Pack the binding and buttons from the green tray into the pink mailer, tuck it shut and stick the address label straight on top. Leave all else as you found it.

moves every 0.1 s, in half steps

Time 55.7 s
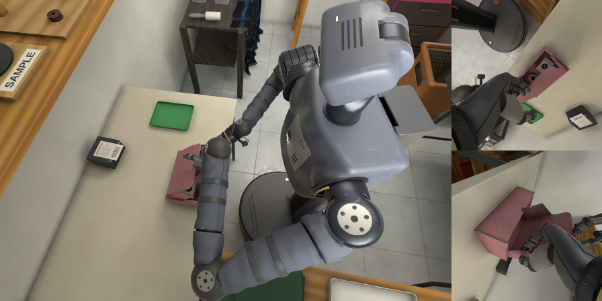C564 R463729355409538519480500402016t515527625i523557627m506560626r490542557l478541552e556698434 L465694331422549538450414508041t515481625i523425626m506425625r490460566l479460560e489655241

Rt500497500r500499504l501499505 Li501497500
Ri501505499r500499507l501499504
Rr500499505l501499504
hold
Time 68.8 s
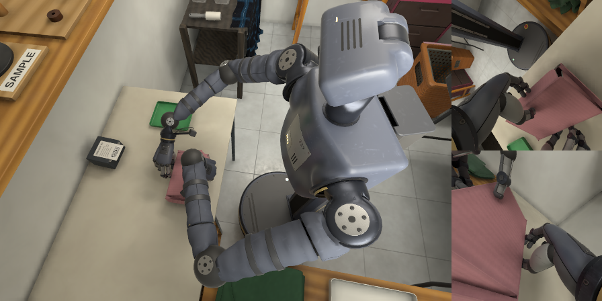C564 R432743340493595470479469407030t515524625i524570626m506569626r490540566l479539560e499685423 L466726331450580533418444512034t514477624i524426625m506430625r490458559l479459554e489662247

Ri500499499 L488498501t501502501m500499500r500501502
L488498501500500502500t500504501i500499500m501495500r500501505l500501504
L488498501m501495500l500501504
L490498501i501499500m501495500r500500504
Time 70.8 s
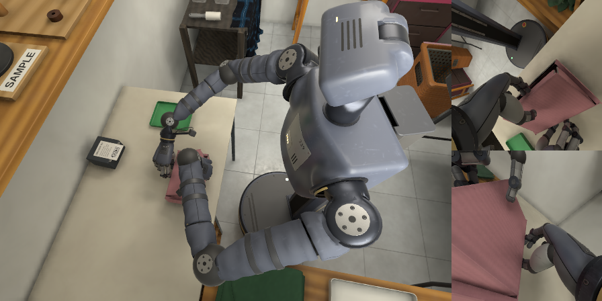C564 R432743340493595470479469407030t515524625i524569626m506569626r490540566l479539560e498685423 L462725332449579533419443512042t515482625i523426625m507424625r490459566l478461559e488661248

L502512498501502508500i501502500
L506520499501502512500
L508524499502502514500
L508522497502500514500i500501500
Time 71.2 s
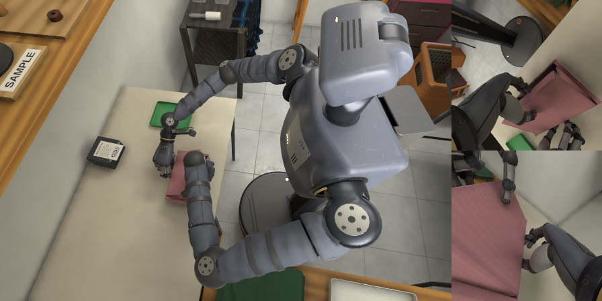C564 R432743340493595470479469407030t515524625i524569626m506569626r490540566l479539560e498685423 L463728332443575535424436512042t515482625i524426625m507424625r490459566l478461559e490663246

Ri500500499 L506518499503500512500i500501500
L508510499500500498500i500499500
L510502499498500482500
L508500499495500471500t501497499
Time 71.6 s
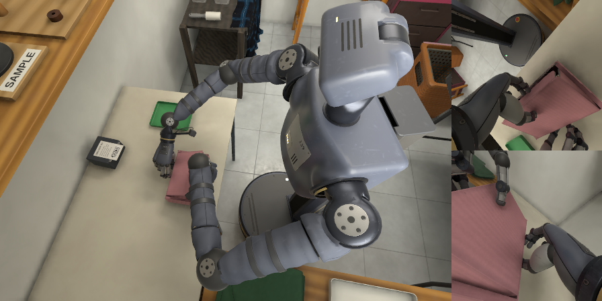C564 R432743340493595470479469407030t515524625i524569625m506569626r490540566l479539560e498685423 L465730331444575535423438512045t514485625i524425625m507424625r490459566l478461559e490664246

L508506499495500469500
L510514499495500471500t502494499
L512524499496502477500
Ri500500501 L510528499498502486500t502493500
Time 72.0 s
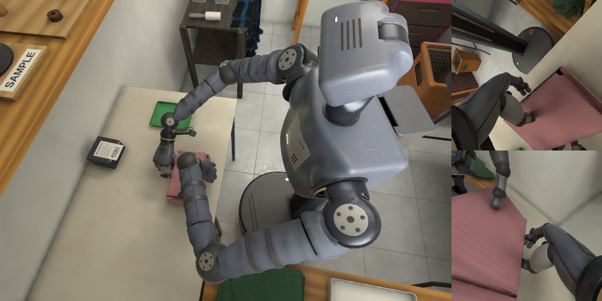C564 R432743340494595470479469407030t515524625i524569625m506569626r490540566l479539560e498685423 L467733331460586532412454514045t515485624i524425625m507424625r490459566l478461559e490666250

L508530499499500492500i500499500
L506528499t501494500
L502524500t501495500
L502518500
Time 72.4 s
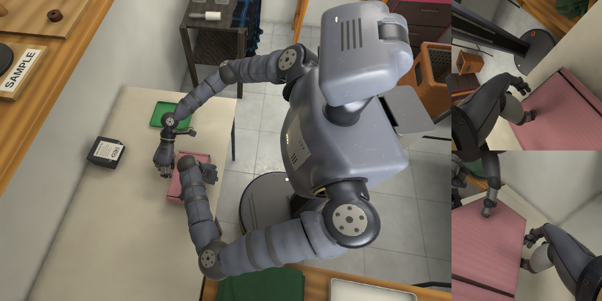C564 R432743340494595470479469407030t515524625i524569626m506569626r490540566l479539560e498685423 L468739331463587532411457514042t515482624i524424625m507424625r490459566l478461559e491669251

L502512500
L502508500
hold
hold
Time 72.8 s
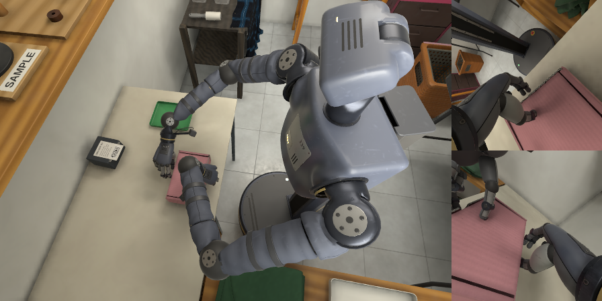C564 R432743340493595470479469407030t515524625i524569626m506569626r490540566l479539560e498685423 L469740331463587532411457514043t515482625i524424625m507424625r490459566l478461559e491670251

L500504500t501494499
R498498500500502500500t500504500i500496500m500496500 L500502500i500503500m500503500
R492490503498504502500t500506499i500497499m500497499 L504492496501494494500t500494499i500502500m500502500
R483482508495510506500t500503500i500497500m500497500 L511480495503484488500t501490498i499504499m500503499r500500498l501500498
R472480517491526511500t500501500m500499500 L511476491508468481500t500489498i499506499m500505499r500500497e507498473
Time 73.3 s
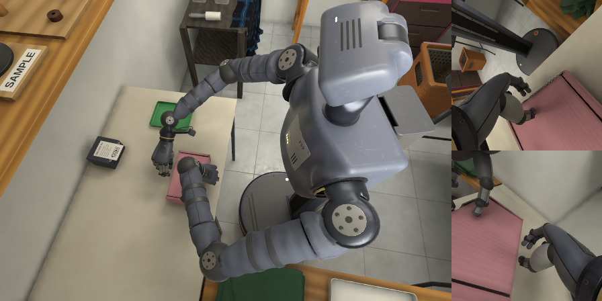C564 R430741341490594469476467409023t515529624i524566625m506566625r490540566l479539560e499684424 L470738330465588531409460508035t515477624i524427625m507427625r490459565l479461559e491670249

R465484526484540516500 L508476487513454473500t500491499l501499497
R462490532480548520500 L504482484516446468500t499505502i500498501m500499501r500500502l500500502
R460496530477550522500 L502488484516442466500i501497501r499500502l500500502
R457500527478552520500 L498488482514442465500m500497501
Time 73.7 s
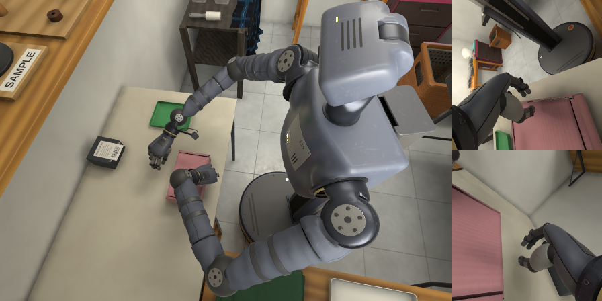C564 R422738346470588463456453424023t515528625i524566626m506566625r490540566l479539560e507688429 L471735327473592528406480473029t515473624i523429625m507429625r491460564l479461558e496673241

R455502523478552518500 L494486479514444465500t500504500r500500501l500500501
R452498517482550516500 L484482480515446470500e527512461
R450494517487548513500 L472478481513450475500e522504464
R444488518489550509500 L464478482513448475500e519506472
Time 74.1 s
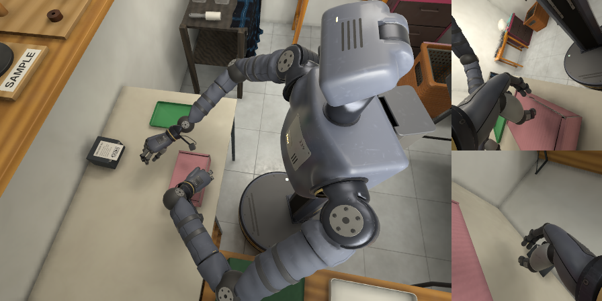C564 R411737351446577467439437453023t515528625i524566626m506566625r490540566l479539560e506688428 L469731323483594529424507435036t515479624i524428625m507427625r490460566l479461560e502676232

R442484512491554507500 L457482485513444471500e523510474
R445478508493558505500 L453486485515442470500e523512478
R453476507496560504500 L449486484517440470500
R457476505498560504500 L446486482515442472500
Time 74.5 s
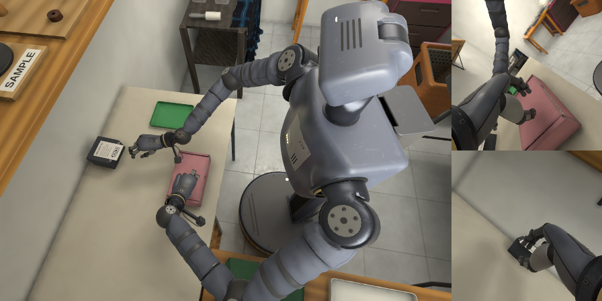C564 R397733355432573491428431490023t515528625i524566626m506566625r490540566l479539560e500691418 L458727319492593535468531410036t515479624i524428625m507427625r490460566l479461560e507678227

R459478503498556504500 L441486483515444472500
R463488504500546504500 L447490486513454475500
R467498504500530502500 L459492489508468485500
R477500504500516502500 L475494493505482492500
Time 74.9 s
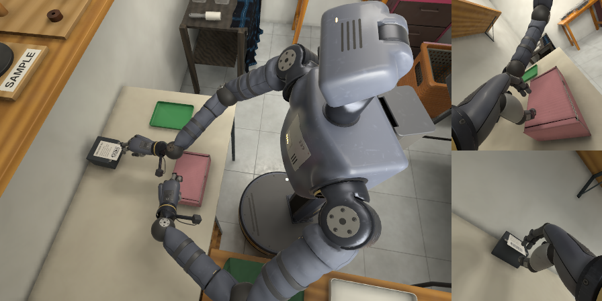C564 R390730356431571513430430513023t515528625i524566626m506566625r490540566l479539560e496694402 L448725316496591541504541409036t515479624i524428625m507427625r490460566l479461560e509680226

R492500501
L500500502500498500500
L502500502
hold
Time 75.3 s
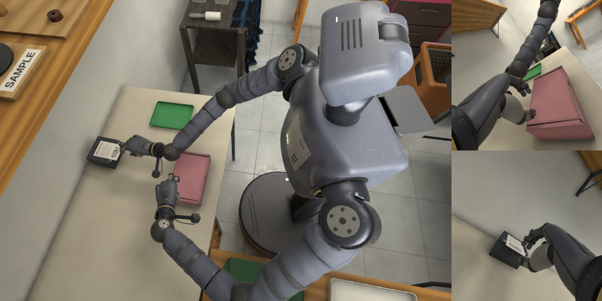C564 R388730357431571516431429516023t515528625i524566626m506566625r490540566l479539560e495694400 L446724316495591542510542410036t515479624i524428625m507427625r490460566l479461560e509680226

R494504501
R483512504
R473520507
R463526508
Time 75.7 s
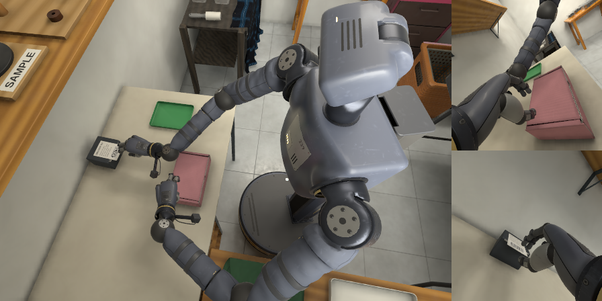C564 R385733358431571516431429516023t515528625i524566626m506566625r490540566l479539560e494694397 L446724316495591542510542410036t515479624i524428625m507427625r490460566l479461560e509680226

R459526507
R463520510
R467510508
R471502507
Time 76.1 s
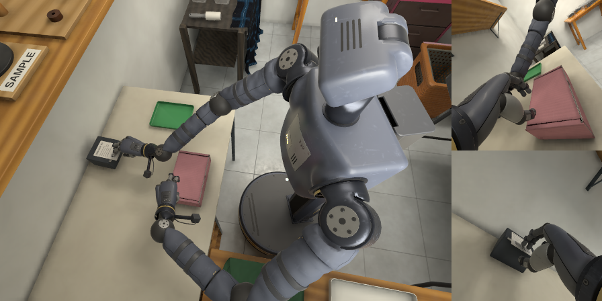C564 R376737360431571516431429516023t515528625i524566626m506566625r490540566l479539560e489691389 L446724316495591542510542410036t515479624i524428625m507427625r490460566l479461560e509680226

R477498505
R483498504
R490500503
hold
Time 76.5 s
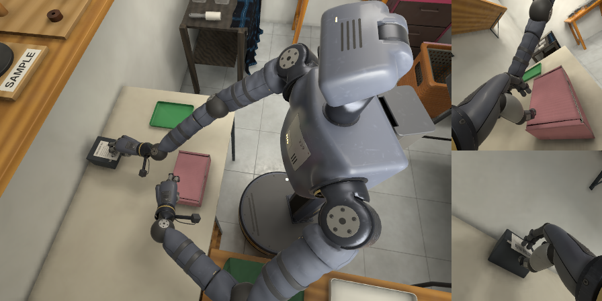C564 R372737361431571516431429516023t515528625i524566626m506566625r490540566l479539560e487689386 L446724316495591542510542410036t515479624i524428625m507427625r490460566l479461560e509680226

hold
hold
Rt500505500i500494500m500495500
R500498500
R500496500t500505500i500493500m500494500
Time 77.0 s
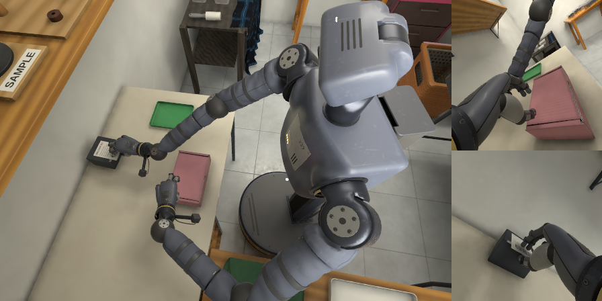C564 R372737361431571516431429516018t515530625i524563626m506563626r490540566l479539560e487689385 L446724316495591542510542410036t515479624i524428625m507427625r490460566l479461560e509680226

R502494500t500505500i500493500m500494500
R502494500t500505500i500493500m500494500
R500496500t500505500i500493500m500494500
R500496500t500505499i500495499m500494499
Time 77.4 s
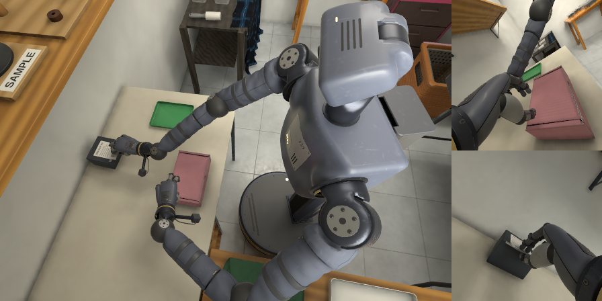C564 R372736361431571516431429516004t515536625i524555627m506555626r490540566l479539560e487689387 L446724316495591542510542410036t515479624i524428625m507427625r490460566l479461560e509680226

R500494500t500502499m500499499
Rt500506498i499495498m500498498r500500499l500500499
Rt501509497i498494498m500497498r500500497l501500497
R502498498t501511496i498493497m499496498
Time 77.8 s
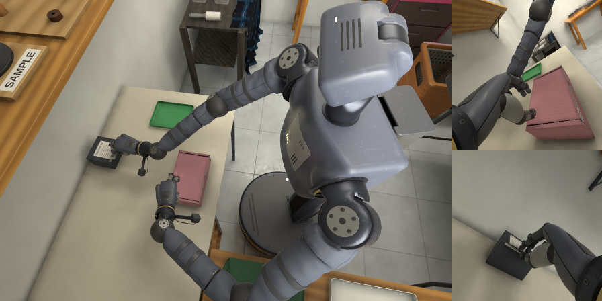C564 R372735361431571516431429516000t515538624i525553626m506553625r490540566l478539559e487689387 L446724316495591542510542410036t515479624i524428625m507427625r490460566l479461560e509680226

Rr500500497
R500496500i498492497m499495498r500500497l501500497
R498488500t501509497m500495498
R496478500r500500497e493490511
